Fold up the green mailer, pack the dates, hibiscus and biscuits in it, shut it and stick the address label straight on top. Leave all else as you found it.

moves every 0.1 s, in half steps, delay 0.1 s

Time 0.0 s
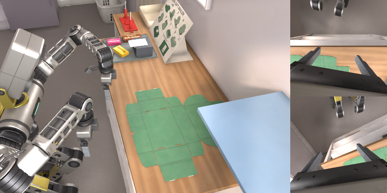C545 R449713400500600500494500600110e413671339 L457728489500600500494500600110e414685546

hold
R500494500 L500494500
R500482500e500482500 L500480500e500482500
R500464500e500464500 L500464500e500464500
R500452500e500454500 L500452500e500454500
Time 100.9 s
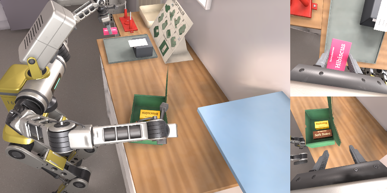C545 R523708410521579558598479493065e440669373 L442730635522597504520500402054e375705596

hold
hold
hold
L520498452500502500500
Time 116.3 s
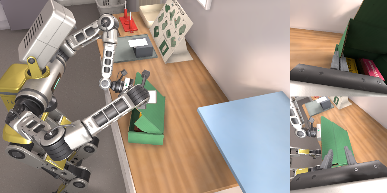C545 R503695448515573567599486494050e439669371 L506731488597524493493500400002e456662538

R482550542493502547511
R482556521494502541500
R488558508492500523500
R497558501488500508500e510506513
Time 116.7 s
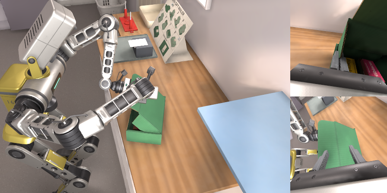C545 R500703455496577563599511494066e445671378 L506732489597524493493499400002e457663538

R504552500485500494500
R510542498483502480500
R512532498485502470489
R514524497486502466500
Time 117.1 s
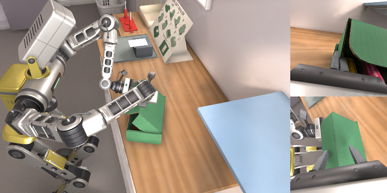C545 R500712456499584554600506494066e445670379 L506732489597524493493499400002e457663538

R515516495489502465484
R513512495492502466500
R513510495497502471492
R513508495498500473500
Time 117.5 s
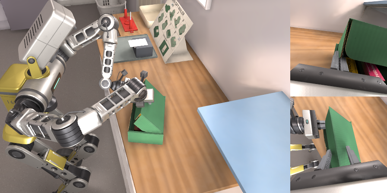C545 R502714456519585549598482493040e442667376 L506732489597525494494500400002e456662538

R510508498499500478490
R508506497499502487493
hold
hold
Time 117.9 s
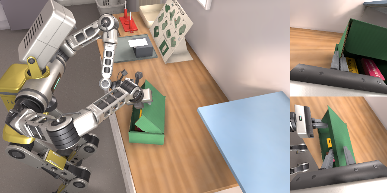C545 R503715456529583548595470494033e440666375 L506732489597525494494500400002e456662538

hold
hold
R501504498500500500500 L501496498499502497520
hold
hold
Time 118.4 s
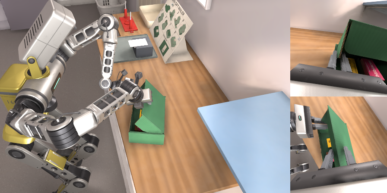C545 R503715456529583548595470493033e440666375 L506731488597524493493500400022e456662538

hold
L488504502502502512500e492498518
L470506500504504528500e483494551
L454502507504514536500e466496590
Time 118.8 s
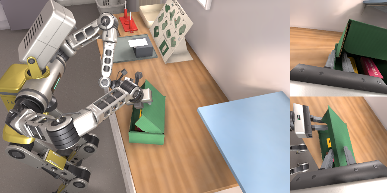C545 R503715456529583548595470494033e440666375 L503732488594533492492500400022e455662543

L447494519504530532500e444504626
L455488535499536523500e421512647
L472484551492534518500e397532652
Re497494501 L489482563481526518500e381560647
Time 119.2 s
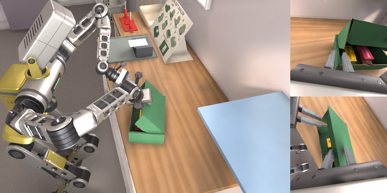C545 R503715456529583548595470494033e440666375 L494729495582550472470496405022e439664572

L502478572469514522500e375582627
L507476575460502522500e383596598
L504480573456492516500e394610570
R501508498500500496500 L498484571457486510500e400618551
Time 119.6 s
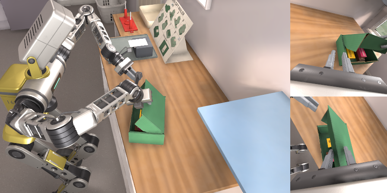C545 R503715456529583548595470494033e440665375 L495725511573551455469467411022e414684594

R496518498498500484500 L494488571456484507500e402616530
R489528500498500475500 L493492573456482507500e404600516
R481536499498500473500 L493492573456480507500e415576501
R478540500498500473500 L492494575457480508500e416550497
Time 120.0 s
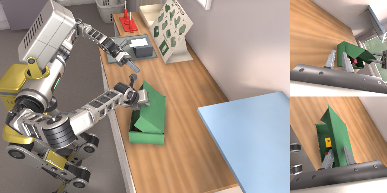C545 R501719456542578547589456494034e437663373 L493722526577539450482437424022e393706598

R478540500499500476500 L491494579458482506500e421538491
R478536500499500482503e493496495 L484502584462484508503
R481534499498500488500 L475508594469486506500
R486532498499500491500 L467512599472488505500e424566464
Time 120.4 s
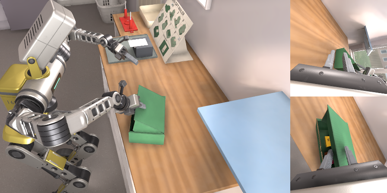C545 R497726456553571547582442495038e435661372 L489722545582529450494418443025e376715594

R487530499 L463516602474490504500e435572457
R487524499500502504504 L465516594476494505504e454562461
R490512498501502522500e503508497 L470512581479494504500
R490500498501502538500e509520495 L475510570481494503500
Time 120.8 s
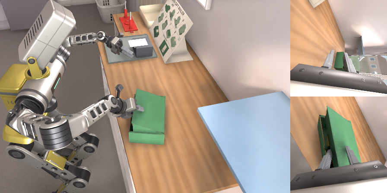C545 R495730456553571546582443495044e436663371 L482725563584523451500410457029e367726588

R489498500503500545512e516534494 L475512574481492503500
R485506500504500552500 L470516587479492504500
R482512501503500554506 L465518598476492505504
R484520502504498547500 L463516604474490506500e499514491
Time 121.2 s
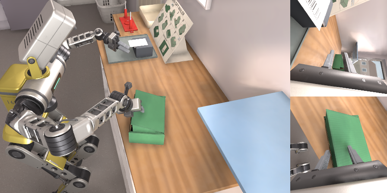C545 R492730456522585548597478493063e440671371 L475728583586517452505404474033e362732582

R488524502502498536500 L464516604474490506500e506510496
R493524501502500525500 L465516603474490504500e511502505
R495522502502500516500 L465516603476490505505e515494511
R497518501501500509500 L463516604476490505500e520492515
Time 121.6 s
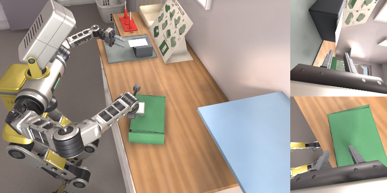C545 R490734457506586550600497494063e443675373 L468731603589512455509401491038e363734582

R500512500 L469514583479492504500e520490515
L486506544e511494509
R504492495
R512466488
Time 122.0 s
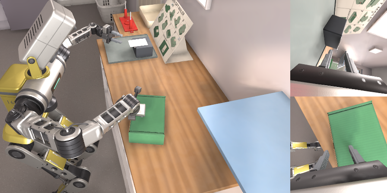C545 R490735457504586550600499494062e444677373 L463733617590509458511401503038e367732585

R527448477502500501494
R542456461506500500500
R553472451507500499481
R557478448507500499500
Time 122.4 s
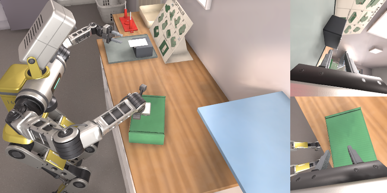C545 R498726449503585553600500494037e443677372 L463733617590509458511401503038e367732585

R556476450506500500482 L500502500
R553478451506502500500
R542482461504502500481
R525492478503500499500
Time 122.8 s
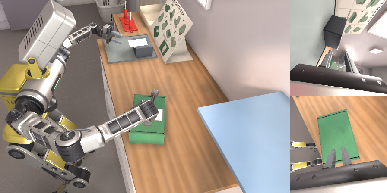C545 R509722439504582557600500493000e444680372 L463734617590509458511401503038e367732585

R509496493
hold
R500500500
hold
hold
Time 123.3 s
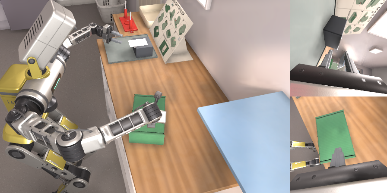C545 R511721438504582557600500494000e445680373 L463734617590509458511401503038e367732585

L524502489
L549506477
L557506472
L552504474499500502496
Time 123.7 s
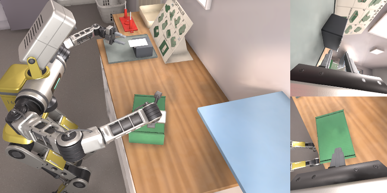C545 R511721438504582557600500494000e445680373 L470734614590509458511401503038e369732585

L543504479
L536504483500500500500e519506501
L521502492
L507502499
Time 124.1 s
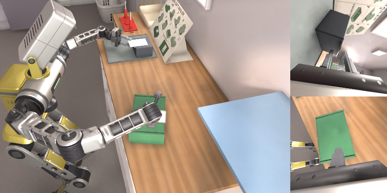C545 R511721438504582557600500494000e445680373 L479735609590509458512401503034e373733587

hold
L500500500500500500490
hold
hold
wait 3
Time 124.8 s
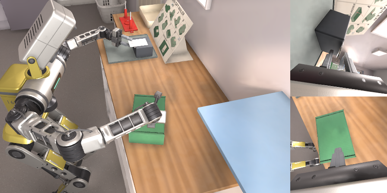C545 R511721438504582557600500494000e445680373 L479735610590509458512401503024e374733587

L500500500500500500476
hold
hold
hold
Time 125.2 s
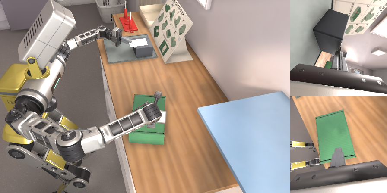C545 R510721438504582557600500494000e445680373 L479734610590509458511401503000e374733587

L500504500
L502494501
L506480502
L514464504
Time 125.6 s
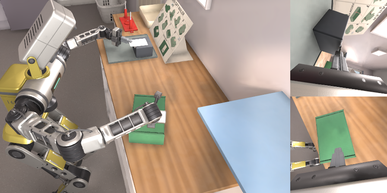C545 R510721438504582557600500494000e445680373 L479732610590509458511401503000e374732587

L522458505
L527452507
L529448508
L527440507e523474516
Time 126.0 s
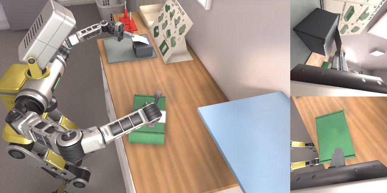C545 R511721438504582557600500494000e445680373 L484724611590509458512401503000e377728590

L522438505e521476513
L512458503
hold
hold
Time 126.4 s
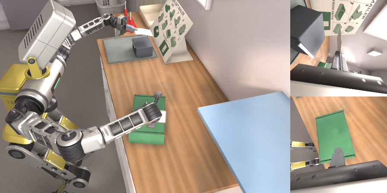C545 R511721438504582557600500494000e445680373 L488714612590510458512401503000e381722593

hold
L505500457500502500500
L513502412500504500500
L516502391500506500500e476516490
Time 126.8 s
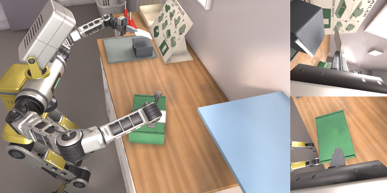C545 R511721438504582557600500494000e445680373 L489714603590509457512401503000e378723592

L513504393500506500500e482514490
L515502393500506500500e487506495
L516502391500506500500
L515502393500508500500
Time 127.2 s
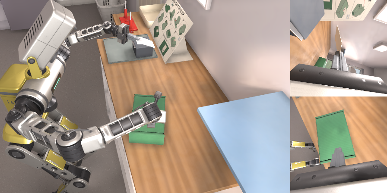C545 R511721438504582557600500494000e445680373 L492714583588510454512401502000e375725591

L513502393500508500500
L515502393500506500500e513482510
L515502393500506500500
L514502395500506500500
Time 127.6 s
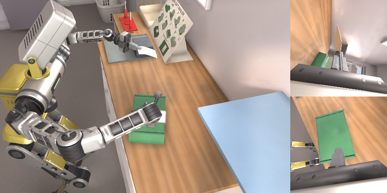C545 R511721438504582557600500494000e445680373 L495715559586509449512401502000e376721593

L513504397500506500500
L512502416500506500500
L509500437
L507500448500502500500
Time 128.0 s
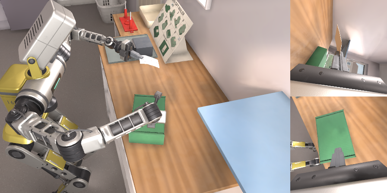C545 R511721438504582557600500494000e445680373 L498715540584510446512401501000e384711597

L507500448500504500500
L506500455
L506500461500502500500
L505500463500502500500
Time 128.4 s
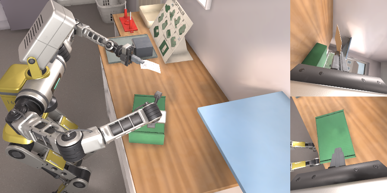C545 R511721438504582557600500494000e445680373 L500715528582509444512401501000e394700598

L505500463
L504500465500502500500
L506502461
L510502435500504500500
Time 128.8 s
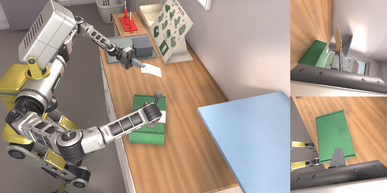C545 R511721438504582557600500494000e445680373 L501716520581509443512401501000e401699598

L511502407500506500500
Re502500501 L510504394500506500500e596512473
L506506394500506500500
L500510393500506500500
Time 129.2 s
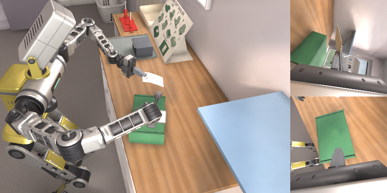C545 R511721438504582557600500494000e445680373 L503716499579509439512401501000e421701592

L493510393500508500500
L486514394500510500500
L484514395500510500500e582510439
Re497492501 L482514395500508500500
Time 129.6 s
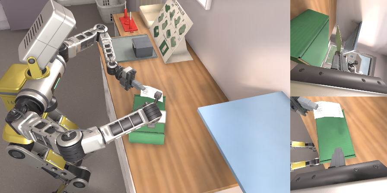C545 R511721438504582557600500494000e445680373 L501719479575509435512401500000e435704584

L482512403500508500500
L488510441
hold
L500500500
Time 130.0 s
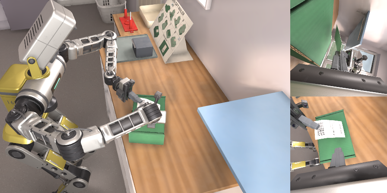C545 R511721438504582557600500493000e445679373 L498721462572509431512401500000e449706571

hold
R502502505 L498504499
R511512535 L500524500
R523524568 L500542500
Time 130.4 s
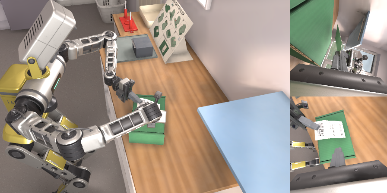C545 R511722440504582557600500493000e446680375 L498723462572509431512401500000e449708571

R529532586 L499544502
R528534583 L497532501
R518538560 L496526500
R507540535 L496524500
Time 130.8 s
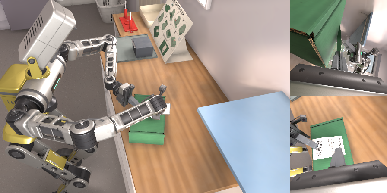C545 R517729457503582557600500494000e453684388 L498731463572509431512401500000e448713571

R501538518 L496516498
R500532511
R500520506 L500494500
R499510502 L499488502500500500516
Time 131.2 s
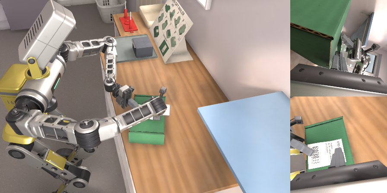C545 R517735460504582557600500493000e454686389 L497732462572509431512401500000e448715570

L492488509
L481494518
L467494527500502500500
R498506499 L463492541500502500500
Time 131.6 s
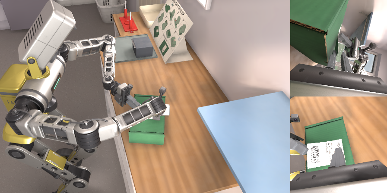C545 R517735460504582558600500493000e454686389 L494731465572509431512401500016e446714572

R478488501 L468478554500514500500
R454472502500498500518 L477464564500526500510
R452480501500500500500 L485458572500526500500
R462508501e485486474 L493460573500518500517
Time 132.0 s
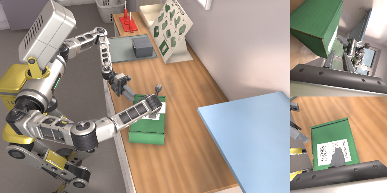C545 R510732460504582557600500494000e451683384 L488724479562509422512401498026e428707588

R480526500 L503464575
R493524501 L507466575500502500517
R498516499 L508472562
L507480546
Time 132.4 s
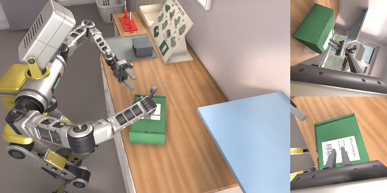C545 R507735461504582558600500494018e451683382 L489717495559509420512401497060e412703595

R501508498 L506484537
L507484535
R486490498 L505488524
R468470499
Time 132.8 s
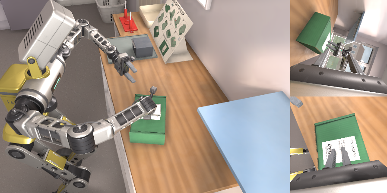C545 R506735461503582557600500494018e450683381 L489714502559510420512401497060e406702597

R466474503
R472504504 L500498500
R485526500
R494528500
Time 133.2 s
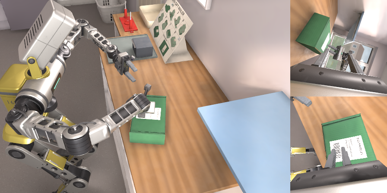C545 R500734461504582557600500494018e448681378 L490714502559509420512401497060e406702597

R500518500
R500506500500500500505
R503480488
R505446474500500500517
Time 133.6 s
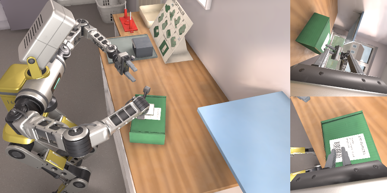C545 R500735460504582557600500494023e448681377 L490714502559509420512401497060e406702597

R509430447
R510442424500498500513e473480467
R514456410
R514458410500500500512
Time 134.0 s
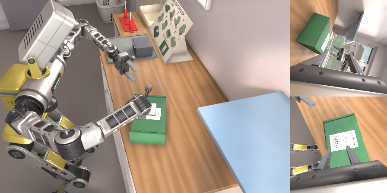C545 R502723448504582557600500494048e444678373 L490714502559509420512401497060e406702597

R514456410
R513458412
R510472441
R504490476
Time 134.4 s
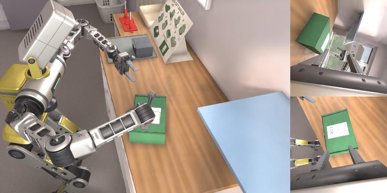C545 R505714428504582558600500494060e438677365 L490714502559509420512401497060e406702597

hold
hold
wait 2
R501500503
R501500503
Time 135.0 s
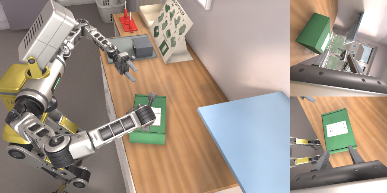C545 R505714428504582557600500494060e438677365 L490714502559509420512401497060e406702597

hold
hold
hold
hold
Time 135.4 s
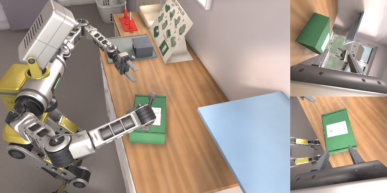C545 R505714428504582557600500494060e438677366 L490714502559509420512401497060e406702597

hold
hold
hold
hold
